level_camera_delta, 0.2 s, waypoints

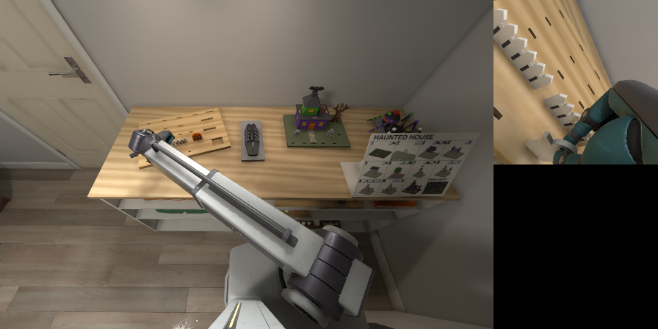R -368 721 560, 32 94 10, -30 0 95, 0, tips 21 38 123, 21 54 121, 5 29 74, -8 26 70, -18 29 63. Base. Head 0 57. Camera 799, 0 84 54, 100 0 0

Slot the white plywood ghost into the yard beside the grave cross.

R502479500t500508498i499492497m500500500r500500498l501500502 B500500500
